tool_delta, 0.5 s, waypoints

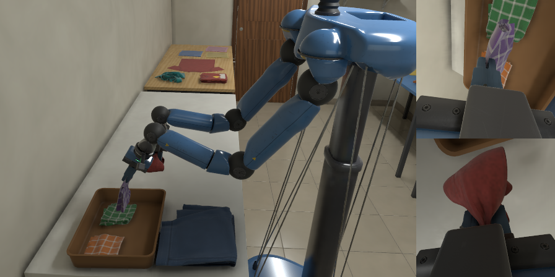R -212 783 1307, -13 99 1, -99 -13 7, 18. L -292 730 1100, -52 85 3, 85 52 -6, 3. Base. Camera 950, 1 45 89, 100 -2 0

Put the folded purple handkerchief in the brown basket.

R500500500500500500491 L500500500500500500497 B507535500
